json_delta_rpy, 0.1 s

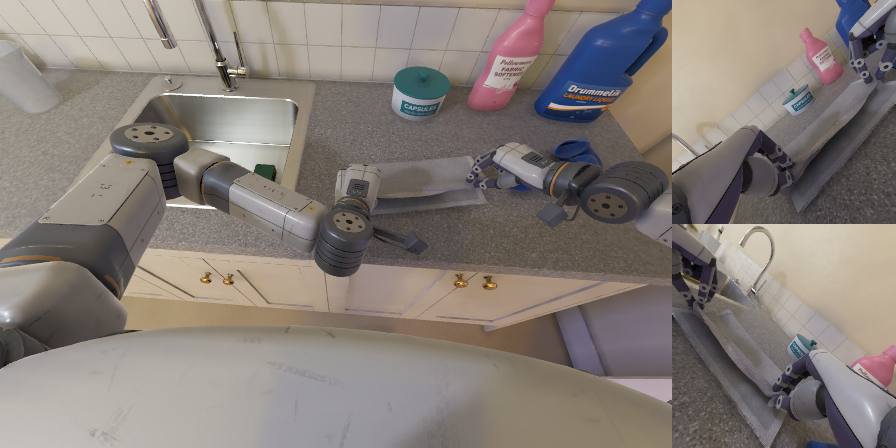R 507 -272 49, 32 24 -92, 74 54 40, 1, tips 13 39 125, 24 55 126, 7 55 127, -10 43 56, -22 41 51. L 453 -34 44, 46 -7 -88, -87 13 -47, 0, tips 14 -39 125, 25 -50 126, 7 -52 126, -10 -43 56, -22 -42 51. Base. Head 5 59. Camera 117 5 481, 51 4 -86, 8 -100 0

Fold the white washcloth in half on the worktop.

{"right": {"grip": 0.00, "middle": {"middle_x": -0.5, "middle_y": -1.1, "middle_z": -0.1}}}
